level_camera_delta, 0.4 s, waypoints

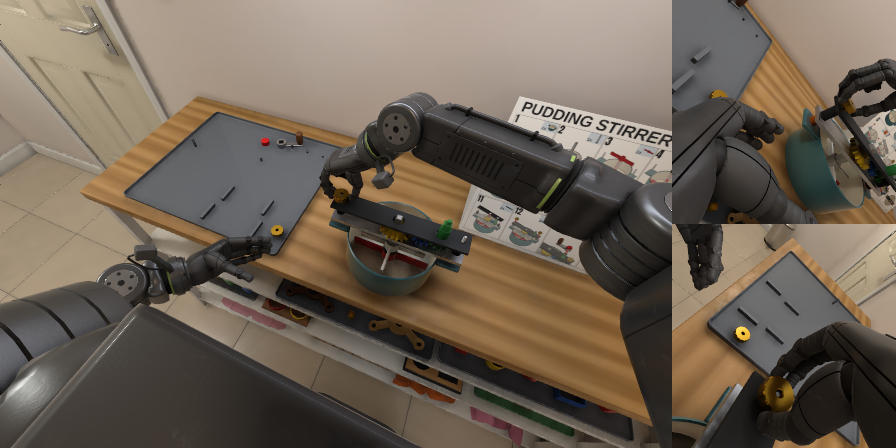R 12 428 381, 2 100 -1, -91 3 40, 27, tips 12 19 105, 20 58 105, 5 59 106, -8 34 54, -18 33 49. L -140 462 260, 99 3 -12, -10 -36 -93, 81, tips 13 10 103, 18 -89 104, 3 -90 105, -11 -90 102, -24 -88 86. Base. Camera 588, 0 81 59, 100 0 0

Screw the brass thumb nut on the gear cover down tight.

R498500499500452503480t501513497i500493499m500491498r500500500l500500500 L500500500 B500500500
